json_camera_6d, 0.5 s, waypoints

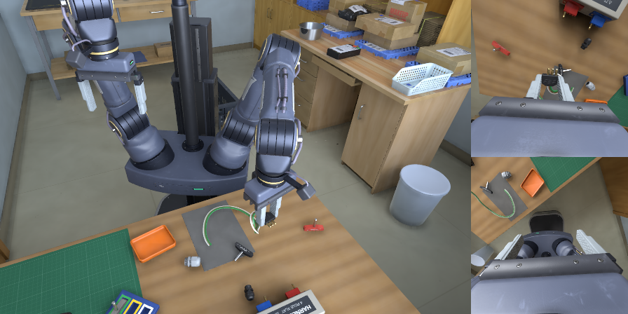R -273 -117 715, -1 78 63, -100 -7 7, 110. L 74 137 724, -1 78 63, -79 38 -48, 31. Base. Camera 697, 1 -78 -63
{"right": {"position": [-0.273, -0.117, 0.715], "rotation": [-0.096, 0.623, -0.777, -0.995, -0.068, 0.069], "gripper": 0.110}, "left": {"position": [0.074, 0.137, 0.724], "rotation": [0.610, 0.503, -0.613, -0.792, 0.378, -0.479], "gripper": 0.031}, "base": [0.000, 0.000, 0.000]}

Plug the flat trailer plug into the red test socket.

{"right": {"position": [-0.273, -0.116, 0.715], "rotation": [-0.096, 0.623, -0.777, -0.995, -0.067, 0.069], "gripper": 0.110}, "left": {"position": [0.103, 0.254, 0.718], "rotation": [0.455, 0.557, -0.695, -0.891, 0.280, -0.359], "gripper": 0.001}, "base": [0.000, 0.000, 0.000]}
